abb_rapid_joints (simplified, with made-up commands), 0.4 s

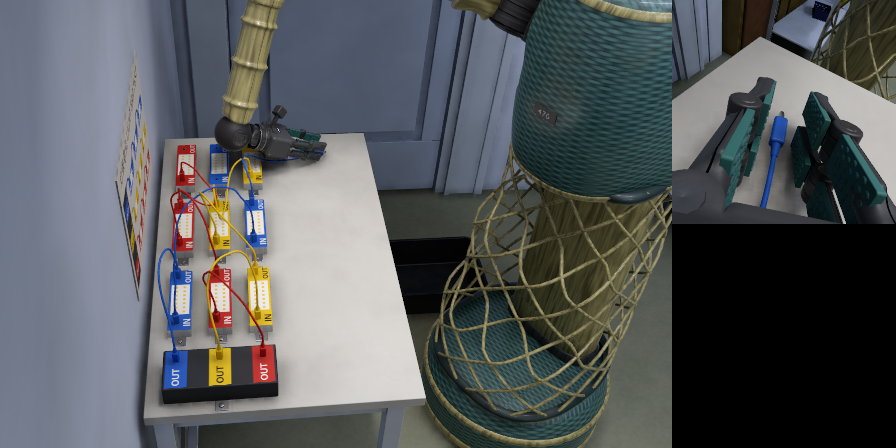R joints 115 41 7 97 -31 -87 15, 459 -463 32, -89 18 -42, 20 98 -1, 25. Torso joints 715. Camera 1385 810 1219, -46 -58 -68, -81 59 4
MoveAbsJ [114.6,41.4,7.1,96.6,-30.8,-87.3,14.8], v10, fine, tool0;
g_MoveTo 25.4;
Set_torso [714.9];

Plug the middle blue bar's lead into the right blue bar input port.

MoveAbsJ [114.6,41.5,7.1,96.6,-30.7,-87.3,14.8], v10, fine, tool0;
g_MoveTo 0.0;
